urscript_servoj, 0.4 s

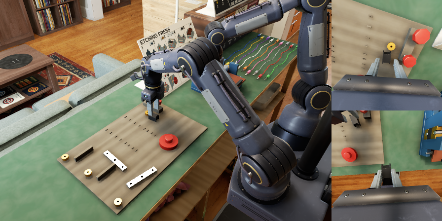R joints -38 27 -5 99 -16 67 41, 398 -27 192, 0 0 -100, 1 -100 0, 25. L joints -17 54 -8 71 -15 61 31, 579 97 62, 0 0 -100, 18 -98 0, 39. Torso joints 530. Base. Camera -11 738 773, 49 -60 -64, -77 -64 1
servoj([-0.6661, 0.4647, -0.0812, 1.7199, -0.2793, 1.1692, 0.7168]) # right
rq_move(198) # right
servoj([-0.3028, 0.9389, -0.1322, 1.2320, -0.2703, 1.0674, 0.5428]) # left
rq_move(164) # left
set_torso([0.530])
set_base([0.000, 0.000, 0.0000])

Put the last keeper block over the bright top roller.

rq_move(254) # right
servoj([-0.2884, 0.9768, -0.1357, 1.2439, -0.2728, 1.0157, 0.5436]) # left
rq_move(173) # left
